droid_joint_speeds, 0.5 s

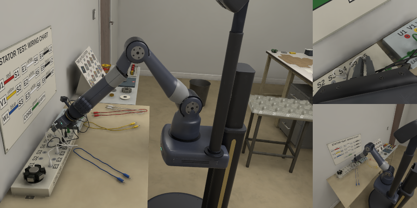R joints -11 51 83 -76 21 96, 689 42 86, 67 -22 -71, -31 -95 0, 10. Torso joints 508. Base. Camera 274 1225 794, -4 -91 -42, -100 2 7

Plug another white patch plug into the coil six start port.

[0.00, 0.03, -0.01, -0.04, 0.00, 0.05, 1.00, 0.000, 0.000, 0.000, 0.000]
